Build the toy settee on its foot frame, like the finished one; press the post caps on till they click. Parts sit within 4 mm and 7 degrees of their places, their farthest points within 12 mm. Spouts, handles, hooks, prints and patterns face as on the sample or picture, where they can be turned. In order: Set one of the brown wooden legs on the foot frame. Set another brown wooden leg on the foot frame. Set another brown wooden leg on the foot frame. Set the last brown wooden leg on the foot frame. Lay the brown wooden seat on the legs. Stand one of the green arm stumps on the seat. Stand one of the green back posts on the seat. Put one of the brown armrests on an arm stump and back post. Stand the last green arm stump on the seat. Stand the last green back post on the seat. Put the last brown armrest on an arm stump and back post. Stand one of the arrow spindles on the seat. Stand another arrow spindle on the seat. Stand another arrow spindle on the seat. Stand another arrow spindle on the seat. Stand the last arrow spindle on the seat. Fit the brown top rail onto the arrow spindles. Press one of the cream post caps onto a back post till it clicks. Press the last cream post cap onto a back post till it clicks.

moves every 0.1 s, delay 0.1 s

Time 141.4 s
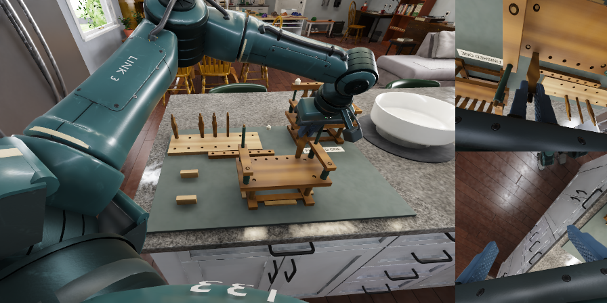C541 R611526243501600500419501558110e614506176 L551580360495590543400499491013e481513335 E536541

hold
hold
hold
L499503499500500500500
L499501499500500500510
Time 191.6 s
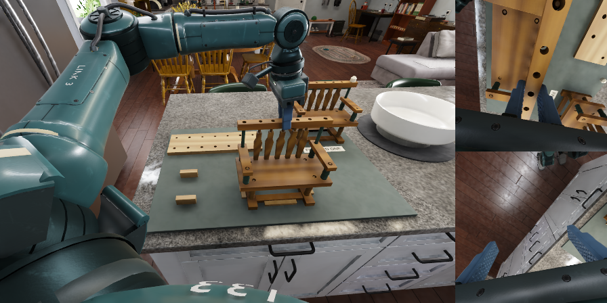C541 R611526243501600500419501558110e614506176 L535572357515599501492500600021e453519341 E536541

hold
L500502500
L500505500
L500509500
L500511500
L500510500
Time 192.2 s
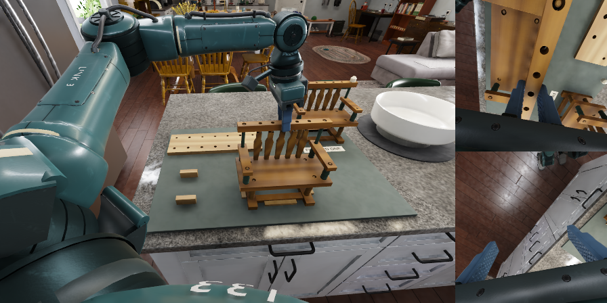C541 R611526243501600500419501558110e614506176 L535574357515599501492500600021e453520341 E536541

L500507500
L500504500
L500501500499500500500
hold
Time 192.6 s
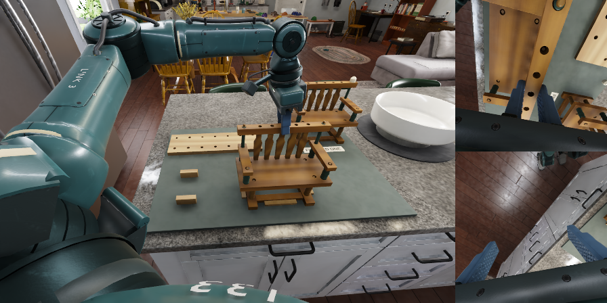C541 R611526243501600500419501558110e614506176 L535576357515599501492500600021e453521342 E536541

hold
hold
L500501500500500500514
hold
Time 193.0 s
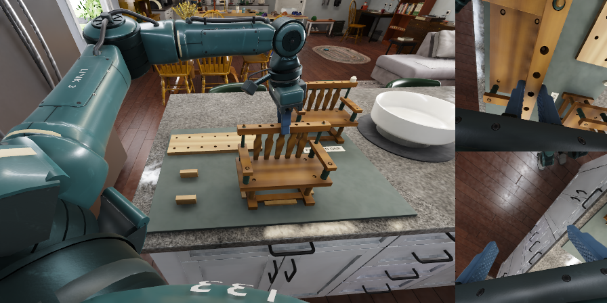C541 R611526243501600500419501558110e614506176 L535576357515599501492501600021e453521342 E536541

hold
hold
L500498499
L500493500
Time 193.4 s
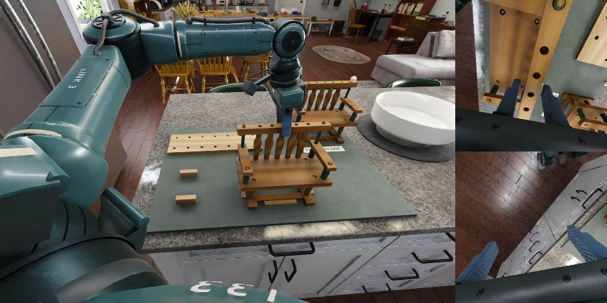C541 R611526243501600500419501558110e614506176 L535576357515599501492501600035e453521342 E536541

L499486501
L496482505501498500500e496490497
L490482512501495499500e491491497
L480489524502490497500e481497498
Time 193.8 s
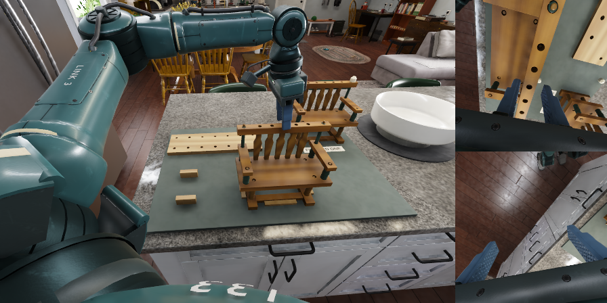C541 R611526243501600500419501558110e614506176 L534571357515599501491500600035e452519341 E536541

L471496535503486496503e473503498
L466500542503483496500e470505497
L464499544503482495500
L463499545504482495500
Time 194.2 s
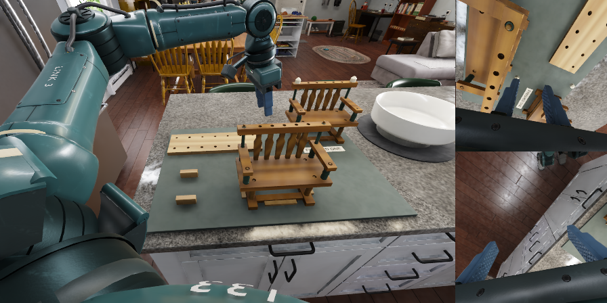C541 R611526243501600500419501558110e614506176 L524568370519598508473498596038e443519340 E536541

L462500545504482495500
L463500544504482495500
L463500545504481495500e482504495
L463500544504482496500
